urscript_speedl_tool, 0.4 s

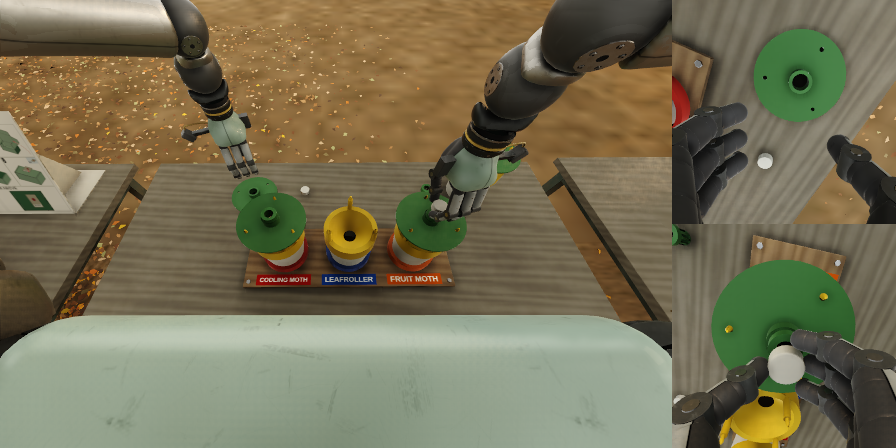R 212 374 261, -1 100 -2, 28 -2 -96, 24, tips 0 -20 145, 23 14 145, 0 22 147, -23 16 145. L -255 453 457, 0 100 0, -35 0 94, 65, tips 0 45 145, 23 -37 147, 0 -38 147, -23 -37 147. Base. Head 0 60. Camera 626, 0 87 50, 100 0 0

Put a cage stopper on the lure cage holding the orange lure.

speedl(in_tool([-0.001, 0.000, 0.000, 0.00, 0.00, 0.00]), a=5) # right
rq_move(237) # right
set_thumb([0.000, 0.000, 0.000]) # right
set_index([0.000, 0.000, 0.000]) # right
set_middle([0.000, 0.000, 0.000]) # right
set_ring([0.000, 0.000, 0.000]) # right
speedl(in_tool([0.043, 0.056, 0.167, 0.00, 0.00, 0.00]), a=5) # left
rq_move(137) # left
set_thumb([0.000, -0.002, 0.000]) # left
set_index([0.000, 0.000, 0.000]) # left
set_middle([0.000, 0.001, 0.000]) # left
set_ring([0.000, 0.001, 0.000]) # left
set_base([0.000, 0.000, 0.000])
set_head([0.00, 0.00])
